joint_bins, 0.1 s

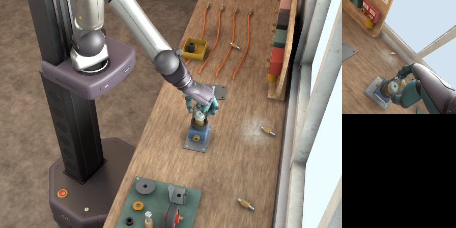R joints 17 18 10 111 42 27 -71, 530 13 143, -1 0 -100, 87 48 -1, 44, tips 14 17 124, 24 77 125, 6 76 125, -10 43 56, -22 42 51. Torso joints 683. Base. Camera 1037 -911 1179, -39 58 -71, 82 57 1

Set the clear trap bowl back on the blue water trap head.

99 127 103 130 104 120 175 77 128 128 128 128 128 128 128 128 128 128 128 128 128 128 128 128 128 128 128
